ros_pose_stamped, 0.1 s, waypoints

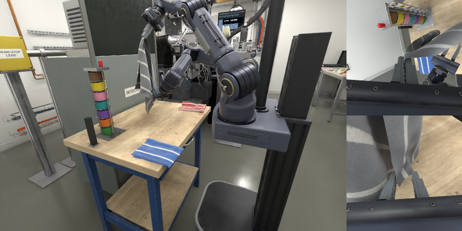R 520 65 988, 69 -37 -62, -47 -88 0, 29. L 554 79 1330, 24 59 -77, -29 -71 -64, 2. Base. Camera 15 844 1247, 42 -83 -37, -90 -44 -3
right_pose: {position: {x: 0.5200, y: 0.0648, z: 0.9882}, orientation: {x: 0.873, y: -0.218, z: 0.424, w: 0.108}}
right_gripper: {position: 0.0291}
left_pose: {position: {x: 0.5538, y: 0.0787, z: 1.3304}, orientation: {x: -0.922, y: 0.183, z: -0.066, w: 0.335}}
left_gripper: {position: 0.0019}
base: {forward: 0.0000, left: 0.0000, turn_left: 0.000}

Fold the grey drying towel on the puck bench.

right_pose: {position: {x: 0.5200, y: 0.0652, z: 0.9887}, orientation: {x: 0.873, y: -0.216, z: 0.425, w: 0.106}}
right_gripper: {position: 0.0002}
left_pose: {position: {x: 0.5537, y: 0.0791, z: 1.3301}, orientation: {x: -0.921, y: 0.186, z: -0.070, w: 0.334}}
left_gripper: {position: 0.0004}
base: {forward: 0.0004, left: -0.0004, turn_left: 0.000}
